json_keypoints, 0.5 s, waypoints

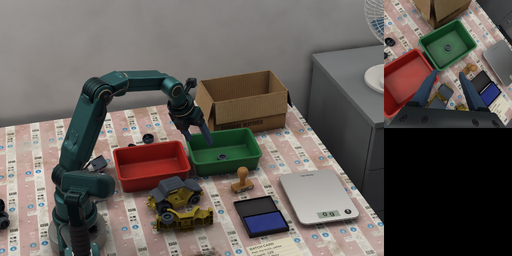R 366 146 158, 36 24 -90, 73 -68 11, 56. Camera -8 -1283 1167, 20 81 -55, 97 -25 -1
{"arm": {"points": [322.9, 117.2, 266.5, 338.5, 171.8, 154.1, 393.9, 120.3, 162.6]}}

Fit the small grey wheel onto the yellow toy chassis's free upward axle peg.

{"arm": {"points": [396.4, 180.1, 183.5, 423.7, 250.2, 82.6, 471.3, 190.8, 82.9]}}
